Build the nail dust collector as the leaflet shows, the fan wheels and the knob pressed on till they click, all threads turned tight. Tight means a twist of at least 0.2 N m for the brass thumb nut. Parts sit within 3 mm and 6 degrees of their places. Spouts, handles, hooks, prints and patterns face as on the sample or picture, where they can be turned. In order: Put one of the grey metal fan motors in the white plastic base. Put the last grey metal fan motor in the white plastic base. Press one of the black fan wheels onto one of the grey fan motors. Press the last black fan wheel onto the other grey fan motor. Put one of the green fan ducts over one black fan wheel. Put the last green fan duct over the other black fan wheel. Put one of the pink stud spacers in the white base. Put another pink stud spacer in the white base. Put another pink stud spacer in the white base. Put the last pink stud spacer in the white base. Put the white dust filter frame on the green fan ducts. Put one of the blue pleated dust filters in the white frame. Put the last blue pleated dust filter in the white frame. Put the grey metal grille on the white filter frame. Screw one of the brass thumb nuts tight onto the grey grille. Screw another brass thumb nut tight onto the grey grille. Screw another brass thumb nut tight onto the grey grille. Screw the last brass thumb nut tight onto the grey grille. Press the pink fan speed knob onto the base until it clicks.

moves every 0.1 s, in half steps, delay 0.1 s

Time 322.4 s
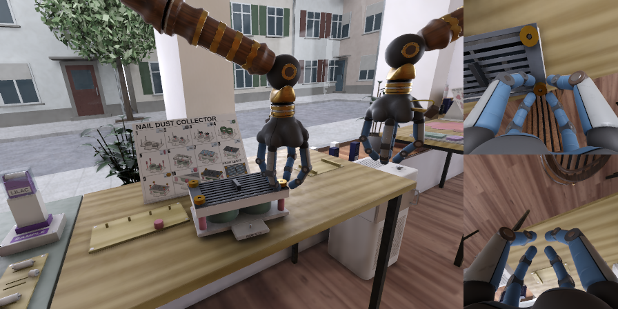C517 R612554407500600500424500565030t500475678i525500679m500525678r475500679e694431370 L532563393501600500552499585040t500530679i529500679m500471679r470500679e443442369

L498498499500404500500e496522496
L499500497500404500500
L499498497500404500500
L499498497500404500500e496526494
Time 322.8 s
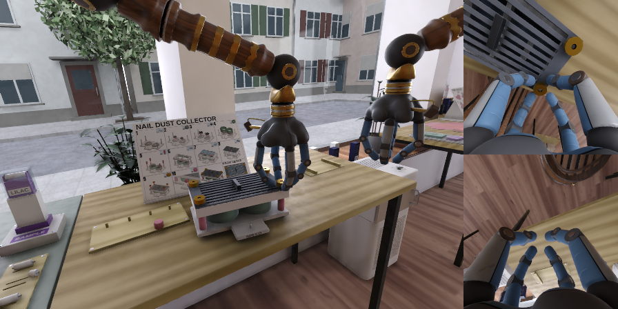C517 R612554407500600500424500565030t500475678i525500679m500525678r475500679e694431370 L532563394500600500482500598040t500530679i529500679m500470679r470500679e441447368

L499498497500404500500
L499500497500404500500
L499500497500426500500t500495500i496500500m500505500r505500500e500522496
L499498497500466500500
